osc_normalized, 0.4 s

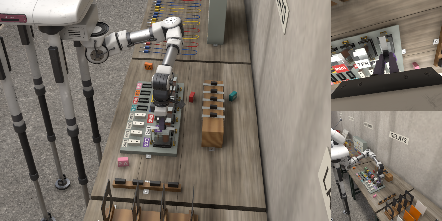R 571 -299 125, 0 0 -100, 0 -100 0, 13. Base. Camera 731 -1653 1312, -8 77 -63, 100 10 -1

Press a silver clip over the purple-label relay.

[-0.004, -0.003, 0.009, 0.007, 0.003, 0.001, 0.50, 0.000, 0.000, 0.000]
